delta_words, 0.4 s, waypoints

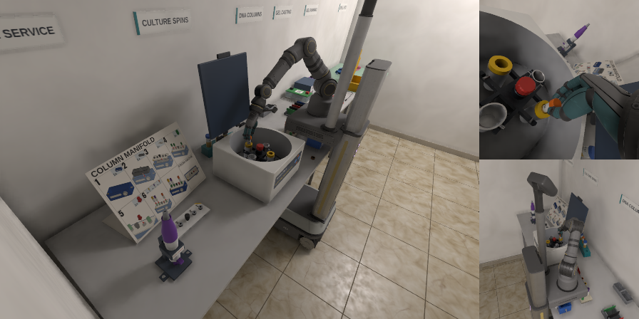R 80 570 937, -1 100 0, -54 -1 -84, 16, tips 13 25 105, 17 53 105, 3 53 105. Base. Camera 1517, 3 60 80, 100 -5 0

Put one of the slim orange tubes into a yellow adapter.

R down 15 close 15t501509498i500495499m500495499 B500500500
